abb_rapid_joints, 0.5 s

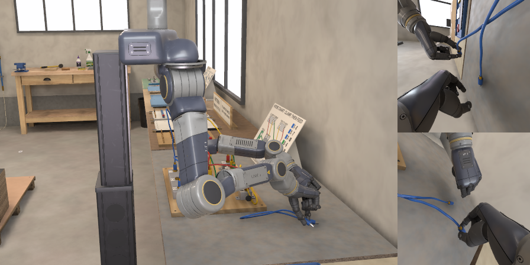R joints 77 33 -112 98 13 -42 8, 473 -144 918, 23 -11 -97, 83 55 13, 2, tips 12 34 124, 16 57 126, 7 45 63, -10 43 55, -22 43 50. L joints 4 20 -25 66 59 -46 -120, 558 -25 915, 68 -19 -71, 19 98 -8, 14, tips 15 -26 124, 15 -67 125, 6 -43 74, -10 -40 66, -22 -39 59. Torso joints 742. Base. Camera -39 -1353 1524, 14 96 -25, 99 -14 -1
T_ROB_R: MoveAbsJ [76.7,33.4,-111.8,98.1,13.1,-41.5,7.8], vmax, fine, tool0;
T_ROB_R: g_MoveTo 2.4;
T_ROB_R: Set_thumb [11.7,33.8,124.5];
T_ROB_R: Set_index [15.7,57.5,126.2];
T_ROB_R: Set_middle [6.5,45.0,62.5];
T_ROB_R: Set_ring [-9.9,43.0,55.2];
T_ROB_R: Set_little [-22.1,42.5,50.3];
T_ROB_L: MoveAbsJ [4.3,19.7,-25.5,66.4,59.4,-45.7,-120.2], vmax, fine, tool0;
T_ROB_L: g_MoveTo 14.1;
T_ROB_L: Set_thumb [15.2,-26.3,124.3];
T_ROB_L: Set_index [14.9,-67.4,125.2];
T_ROB_L: Set_middle [5.9,-43.4,74.2];
T_ROB_L: Set_ring [-9.7,-39.8,65.7];
T_ROB_L: Set_little [-21.6,-39.0,59.3];
Set_torso [741.9];
Set_base [0.0,0.0,0.0];

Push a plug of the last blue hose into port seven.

T_ROB_R: MoveAbsJ [82.3,37.3,-112.5,98.4,28.0,-38.5,9.2], vmax, fine, tool0;
T_ROB_R: g_MoveTo 0.0;
T_ROB_R: Set_thumb [15.1,51.5,118.8];
T_ROB_R: Set_index [19.4,39.7,119.1];
T_ROB_R: Set_middle [6.5,45.0,62.7];
T_ROB_R: Set_ring [-10.1,42.8,55.8];
T_ROB_R: Set_little [-21.5,41.9,50.7];
T_ROB_L: MoveAbsJ [3.0,17.0,-26.8,68.0,60.2,-46.4,-122.7], vmax, fine, tool0;
T_ROB_L: g_MoveTo 13.8;
T_ROB_L: Set_thumb [15.4,-26.1,124.3];
T_ROB_L: Set_index [15.2,-67.8,125.1];
T_ROB_L: Set_middle [5.7,-43.5,74.4];
T_ROB_L: Set_ring [-9.8,-40.0,65.2];
T_ROB_L: Set_little [-21.5,-38.9,59.3];
Set_base [0.0,-0.2,0.0];
